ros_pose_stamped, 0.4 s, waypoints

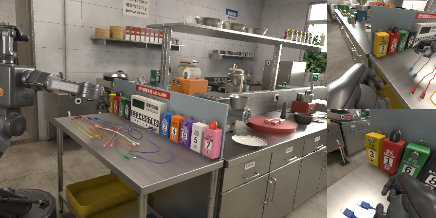R 487 -341 87, 13 49 -86, 96 -26 0, 10, tips 18 29 106, 18 65 108, 7 44 74, -10 40 66, -21 39 59. L 575 -17 134, -47 -47 -74, -71 70 0, 13, tips 15 -27 124, 15 -66 125, 6 -44 74, -10 -41 66, -21 -39 59. Base. Camera -1091 -1431 526, 92 34 -21, 36 -93 6
right_pose: {position: {x: 0.4873, y: -0.3413, z: 0.0871}, orientation: {x: -0.768, y: -0.585, z: -0.208, w: 0.159}}
right_gripper: {position: 0.0100}
right_thumb: {thumb_x: 0.0176, thumb_y: 0.0293, thumb_z: 0.1064}
right_index: {index_x: 0.0175, index_y: 0.0648, index_z: 0.1079}
right_middle: {middle_x: 0.0067, middle_y: 0.0438, middle_z: 0.0738}
right_ring: {ring_x: -0.0103, ring_y: 0.0405, ring_z: 0.0656}
right_little: {little_x: -0.0213, little_y: 0.0395, little_z: 0.0591}
left_pose: {position: {x: 0.5750, y: -0.0171, z: 0.1343}, orientation: {x: 0.359, y: -0.862, z: 0.137, w: 0.331}}
left_gripper: {position: 0.0130}
left_thumb: {thumb_x: 0.0152, thumb_y: -0.0269, thumb_z: 0.1244}
left_index: {index_x: 0.0153, index_y: -0.0663, index_z: 0.1255}
left_middle: {middle_x: 0.0065, middle_y: -0.0435, middle_z: 0.0738}
left_ring: {ring_x: -0.0097, ring_y: -0.0407, ring_z: 0.0659}
left_little: {little_x: -0.0215, little_y: -0.0390, little_z: 0.0593}
base: {forward: 0.0000, left: 0.0000, turn_left: 0.000}

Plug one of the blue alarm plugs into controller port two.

right_pose: {position: {x: 0.4888, y: -0.3343, z: 0.0877}, orientation: {x: -0.761, y: -0.593, z: -0.210, w: 0.162}}
right_gripper: {position: 0.0102}
right_thumb: {thumb_x: 0.0172, thumb_y: 0.0286, thumb_z: 0.1064}
right_index: {index_x: 0.0175, index_y: 0.0646, index_z: 0.1079}
right_middle: {middle_x: 0.0066, middle_y: 0.0438, middle_z: 0.0732}
right_little: {little_x: -0.0209, little_y: 0.0395, little_z: 0.0591}
left_pose: {position: {x: 0.5746, y: -0.0175, z: 0.1344}, orientation: {x: 0.361, y: -0.861, z: 0.135, w: 0.331}}
left_gripper: {position: 0.0133}
left_thumb: {thumb_x: 0.0154, thumb_y: -0.0267, thumb_z: 0.1239}
left_index: {index_x: 0.0153, index_y: -0.0668, index_z: 0.1252}
left_middle: {middle_x: 0.0063, middle_y: -0.0435, middle_z: 0.0736}
left_ring: {ring_x: -0.0097, ring_y: -0.0402, ring_z: 0.0658}
left_little: {little_x: -0.0206, little_y: -0.0391, little_z: 0.0593}
base: {forward: -0.0001, left: -0.0002, turn_left: 0.000}
